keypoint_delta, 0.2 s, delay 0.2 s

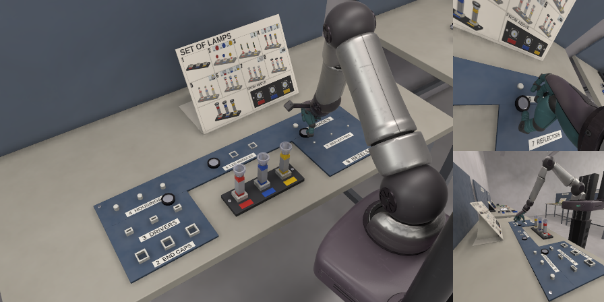R 238 934 1048, 0 100 0, -7 0 100, 31, tips 15 15 107, 16 79 108, 6 44 74, -10 40 66, -21 39 60. Camera 962, -2 70 71, 100 3 0

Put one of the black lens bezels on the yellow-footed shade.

R500510500500500495499499504t500500500i500500500m500500499r500500500l500500500
